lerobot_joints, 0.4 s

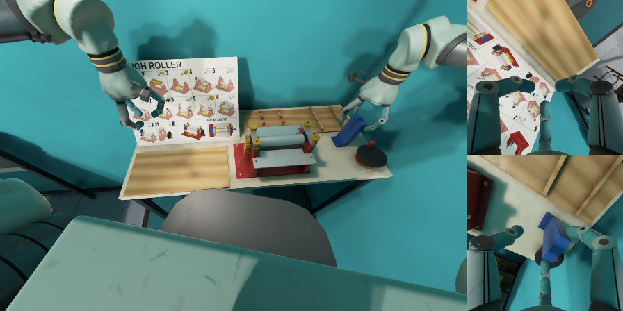R joints 108 41 -116 72 -103 98 -110, 587 -339 127, 0 0 -100, 27 -96 0, 79, tips 0 -48 147, 41 24 147, -41 24 147. L joints 134 62 -122 120 -103 105 -159, 391 327 198, 0 -1 -100, -100 -5 0, 35, tips 0 26 133, 22 -13 132, -22 -13 133. Torso joints 311. Base. Camera 97 13 514, 56 10 -83, 18 -98 0
{"right_j1.pos": 108.4, "right_j2.pos": 41.2, "right_j3.pos": -115.7, "right_j4.pos": 71.7, "right_j5.pos": -102.5, "right_j6.pos": 98.4, "right_j7.pos": -109.5, "right_grip.pos": 56, "right_thumb_x.pos": 0.0, "right_thumb_y.pos": -48.1, "right_thumb_z.pos": 147.1, "right_index_x.pos": 40.8, "right_index_y.pos": 23.8, "right_index_z.pos": 146.6, "right_middle_x.pos": -40.8, "right_middle_y.pos": 23.8, "right_middle_z.pos": 146.8, "left_j1.pos": 134.2, "left_j2.pos": 62.2, "left_j3.pos": -122.5, "left_j4.pos": 119.7, "left_j5.pos": -102.8, "left_j6.pos": 105.3, "left_j7.pos": -159.0, "left_grip.pos": 25, "left_thumb_x.pos": 0.0, "left_thumb_y.pos": 25.8, "left_thumb_z.pos": 132.6, "left_index_x.pos": 22.0, "left_index_y.pos": -12.9, "left_index_z.pos": 132.3, "left_middle_x.pos": -22.5, "left_middle_y.pos": -12.7, "left_middle_z.pos": 132.7, "t1.pos": 310.7, "forward.pos": 0.0, "left.pos": 0.0, "turn_left.pos": 0.0}

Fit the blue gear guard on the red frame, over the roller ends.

{"right_j1.pos": 108.0, "right_j2.pos": 41.3, "right_j3.pos": -115.5, "right_j4.pos": 71.9, "right_j5.pos": -102.6, "right_j6.pos": 97.9, "right_j7.pos": -109.2, "right_grip.pos": 50, "right_thumb_x.pos": 0.0, "right_thumb_y.pos": -43.7, "right_thumb_z.pos": 147.1, "right_index_x.pos": 36.8, "right_index_y.pos": 21.3, "right_index_z.pos": 146.6, "right_middle_x.pos": -36.8, "right_middle_y.pos": 21.3, "right_middle_z.pos": 146.8, "left_j1.pos": 134.3, "left_j2.pos": 62.2, "left_j3.pos": -122.5, "left_j4.pos": 119.7, "left_j5.pos": -102.8, "left_j6.pos": 105.3, "left_j7.pos": -159.0, "left_grip.pos": 25, "left_thumb_x.pos": 0.0, "left_thumb_y.pos": 25.8, "left_thumb_z.pos": 132.7, "left_index_x.pos": 22.3, "left_index_y.pos": -13.0, "left_index_z.pos": 132.5, "left_middle_x.pos": -21.9, "left_middle_y.pos": -13.0, "left_middle_z.pos": 132.8, "t1.pos": 310.8, "forward.pos": -0.1, "left.pos": 0.0, "turn_left.pos": 0.0}
